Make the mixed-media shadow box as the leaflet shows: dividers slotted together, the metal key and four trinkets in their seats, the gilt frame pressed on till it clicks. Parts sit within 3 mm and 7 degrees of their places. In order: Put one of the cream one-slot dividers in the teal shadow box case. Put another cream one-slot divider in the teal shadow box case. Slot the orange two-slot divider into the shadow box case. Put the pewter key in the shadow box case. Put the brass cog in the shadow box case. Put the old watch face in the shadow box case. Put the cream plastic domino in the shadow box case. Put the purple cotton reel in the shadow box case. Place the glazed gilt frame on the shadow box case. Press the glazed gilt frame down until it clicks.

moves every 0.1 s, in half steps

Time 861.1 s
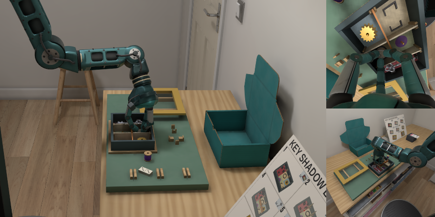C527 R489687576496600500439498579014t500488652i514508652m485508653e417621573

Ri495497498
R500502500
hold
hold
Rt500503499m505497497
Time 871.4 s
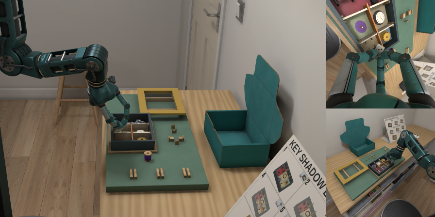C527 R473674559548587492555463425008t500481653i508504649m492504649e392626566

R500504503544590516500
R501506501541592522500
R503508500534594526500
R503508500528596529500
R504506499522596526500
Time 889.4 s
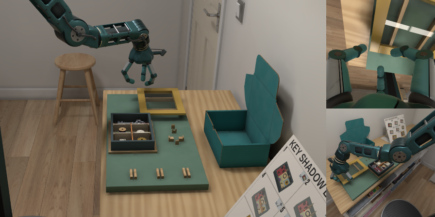C527 R485679654500600498483498401055t500457650i528516638m472516638e431610597

R504498518503496500500t500512487i498499498m501499498
Rt500510494i497498498m504498497
Rt500497502i499500499m501500499
Rt500498500
Rt500501496i501500501
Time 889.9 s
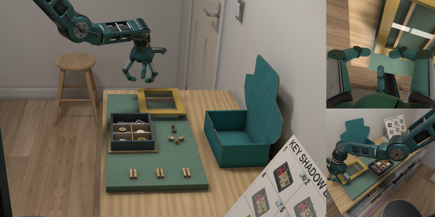C527 R485679656500600499485499401046t500465642i526515636m474515636e432608599

Rt500505496i497498499m503498499
R500500500t500508497i491495496m509495496
Rt500501498i501500500m499500500
R500500500
R500512500
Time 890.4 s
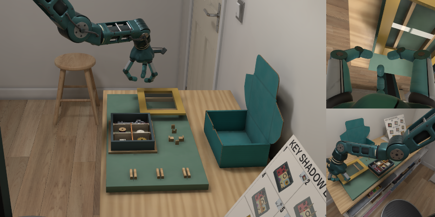C527 R485679656500600499485499401040t500470636i524514635m476514635e432608599

R500530500t500499500
R501538501
R501536501
R500530500
R500524500
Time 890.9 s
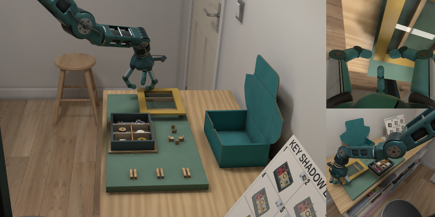C527 R485687657500600499485499401044t500469636i526515636m474515636e435605601

R500518500
R500512500
R500508500
hold
hold
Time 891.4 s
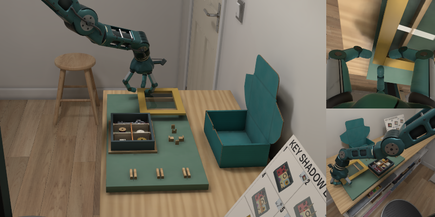C527 R485690657500600499485499401044t500469636i526515636m474515636e437603603

Rt500499500i500500501
Rt500503500i497498501m504498501
hold
Rt500504500i496498501m504498500
Rt500504501i496498501m505497500
Rt500504501i496498501m505497500
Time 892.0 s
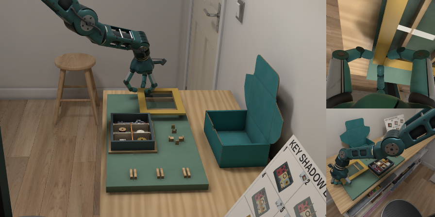C527 R486690657500600499485499401034t500474637i522513636m478513637e437603602

Rt500504500i496498500m500500499
Rt500499499i496498500m499500499
Rt500500499i498499499m503498498
Rt500506496i491495495m511493494
Rt500512493i485491490m518490489
Rt500514492i482489487m520488486
hold
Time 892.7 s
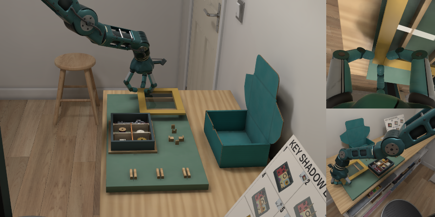C527 R486690657500600499485499401032t500475636i521512636m479512636e437603602

hold
R497500500496498496500
R497496500492498489500
R499490501490500487500
R500484503490502487500i481489485
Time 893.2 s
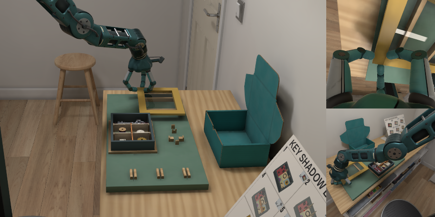C527 R485689657507600494485495401031t500476636i521512638m479512636e433606602

R499484501
R500484500497500497500i480489483m519489487
R501480499
R503474500499500499500
R500468500
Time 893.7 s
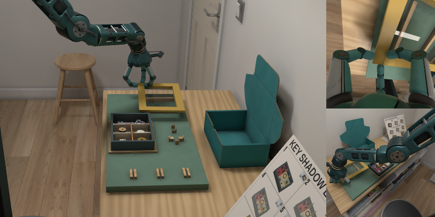C527 R486684657510599492485494401031t500476636i521512639m480512636e430608601

R499466501i480489481
R499468499
R499470496
R496476487
R490484476
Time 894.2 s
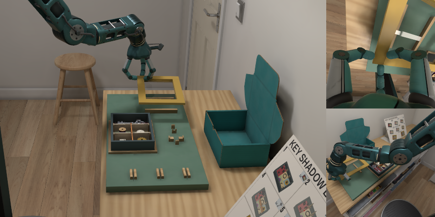C527 R485676655510599492485494401031t500476636i521512638m480512636e428611599

R484492460
R479496447t500512493i479488480m519489488
R473498435
R468498425
R467500418
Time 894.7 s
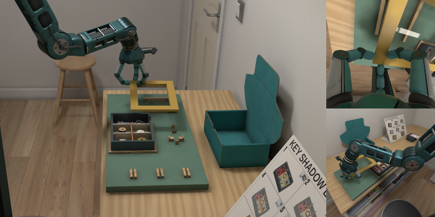C527 R478675638510599493485494401031t500476636i521512638m480512637e418619587

R466500416
R467500418
R467500418
R467500418
R466500419t500512494i479488479
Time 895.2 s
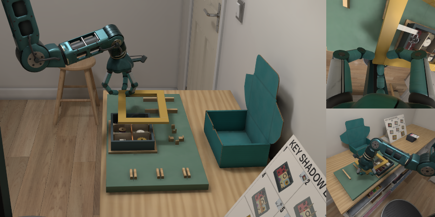C527 R469675615510599493485494401031t500476636i521512638m480512637e404624573

R467500423
R470500429
R477502442
R482506456
R489508472i479488478
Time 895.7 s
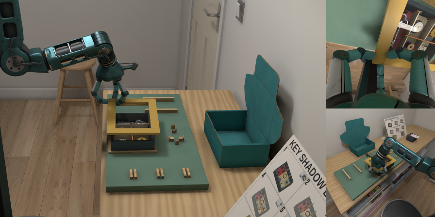C527 R462676599510599492485494401031t500476636i521512638m480512637e392626567

R495508483
R499506493
hold
R500500500497500497500
R500498500t500511495i478488477m519490489
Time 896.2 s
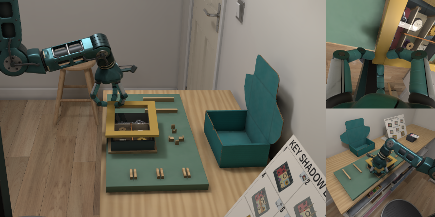C527 R462678597510599492485493401031t500476636i521512638m480512637e391626566

hold
hold
hold
R500506500494498500500
R500514500490494501500
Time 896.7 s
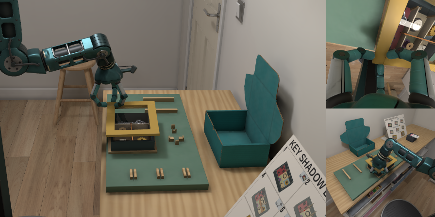C527 R462678597510599489486491401031t500476636i521512638m480512637e391626566

R500520500492496500500
R500520500494498497500t500511495i478488476m519490488
R499518499
R499514499497500497500
R500510500
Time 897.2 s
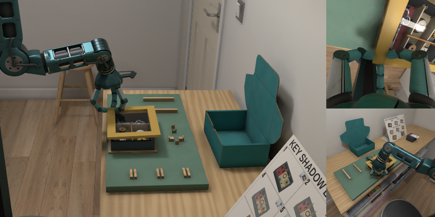C527 R462683597511598486487487402031t500476636i521512638m480512637e391626566

R499506501
R497502503
R497502503
R499502501
hold
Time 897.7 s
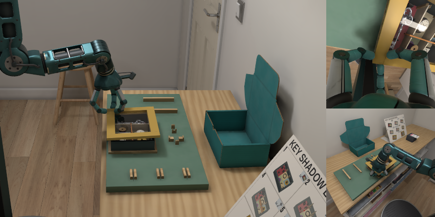C527 R462685597511598486487487402031t500476636i521512638m480512637e391626566

R500500500501500501500
R500500500503500503500
R501498499503500503500
R501498499503500503500t500510496i478488476m518490489
R501500499503500506500
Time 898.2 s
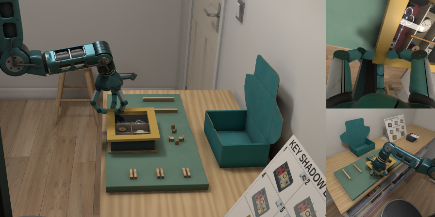C527 R462685597508599489488490401031t500476637i521512638m480512637e392626566

R501500499504500507500
R501498499507500507500
R501498499507500507500
hold
hold
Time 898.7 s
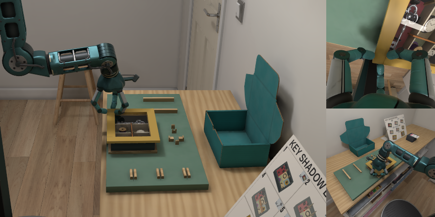C527 R462685597502600494488494401031t500476637i521512637m480512638e394626567

Rm519491488
Rm519491488
R500500500501500501500t500508497i482490486m514493492
Rt500503499i493496495m505497498
Rt500499500i501500500m499500500
Rt500498500i501501500
Rt500497500i502501500m498501500
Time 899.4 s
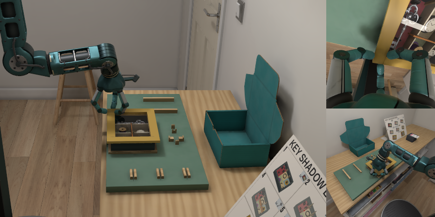C527 R462685597501600495488495401032t500475637i522513637m479512638e395626567

Rt500497500i503502500m497502500
Rt500495500i505503500m493504500
Rt500496499m495503499
Ri502501499
hold
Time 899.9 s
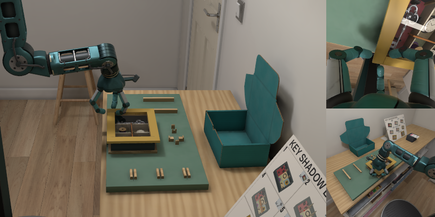C527 R462685597501600494488495401044t500469636i526515636m473515637e395626567

hold
R500496500
R500490500
R500482500
R500478500
R500478500
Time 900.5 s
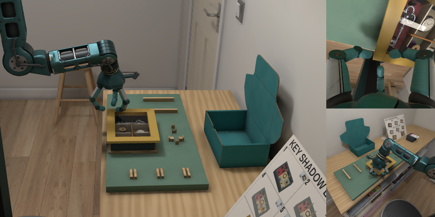C527 R462681597501600495488495401045t500469636i526515636m473515637e395626567

R500482500
R500490500
R500496500
hold
hold
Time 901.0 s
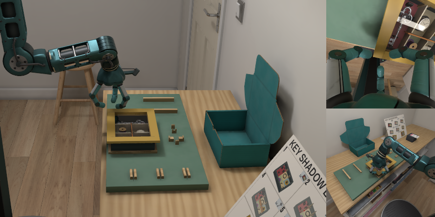C527 R462679597501600495488495401045t500469636i526515636m473515637e395626567

R501494499t500497502i504502503m497502502
R504488496500498500500t500493508i508505511m493504510
R517488483500494500500t500488515i509505514m488507515
R530490471501490501500t500485513i514508512m487508512
R543494458504486501500t500483507i516509506m485509506
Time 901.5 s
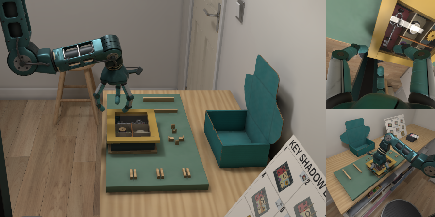C527 R466676593501600496494496400075t500455651i540523651m459523651e399625568

R550500448504482501500t500480503i517510503m485509502
R553500445504482501500t500480501i517510501m484510501
R552500450503482503500t500480500i516509500m484509500
R543502458501484501500t500481500i516509500m484509500
R531504469501490501500t500485500i515509500m484509500
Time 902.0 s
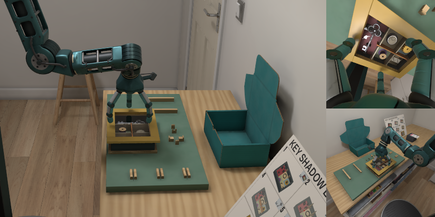C527 R479677580500600499510499400135t500423653i565538653m435538653e414623566

R514508483500494500500t500491500
R506512494t500495499
Rt500496499
R500502500t500498500
hold
Rt500501500
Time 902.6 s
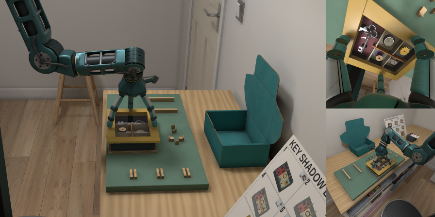C527 R481678579500600499512499401148t500415653i573542653m427542653e417622565

hold
R500506500
R500510500
R500512500
R500510500
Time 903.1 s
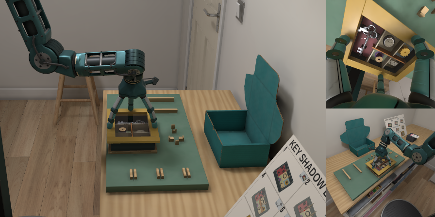C527 R481680579500600499511499401148t500415652i573542653m426543653e417622565

R500514500
R500518500i500500499
R500520500m502499500
hold
hold
R500518500t500501501
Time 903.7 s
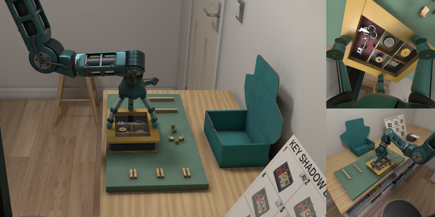C527 R481680579500600500512500401148t500415652i574542652m426543651e418621565

R499510501m503498501
R499502501i499499501
R500496500
R500490500
R499486501
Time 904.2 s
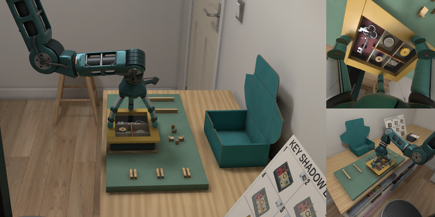C527 R481679579500600500512500401148t500416653i573542652m428542652e417622565

R497484500m499500500
R499490499
Ri501500500
Rt500499499
hold
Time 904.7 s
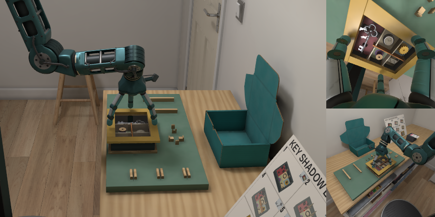C527 R481677579500600499511499401148t500416653i573542652m427542652e417622565

Rt500502499i497498500m503498500
R497500503t500508500i492496500m508495500
R494500506500502500500t500513500i490494500m511494500
R490498510500504500500t500511500i490494500m510494500
R486498514500506500500t500508500i490494500m510494500
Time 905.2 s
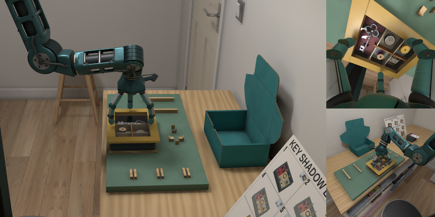C527 R480677580500600499510499400127t500428652i563536653m438536652e415622565

R483500520500508500500t500505500i490494500m510494500
R478500524500510500500t500505500i490494500m510494500
R474498525500510500500t500506500i490494500m510494500
R473498527500510500500t500507500i490494500m511494500
R473500527501510501500t500508500i490494500m510494500
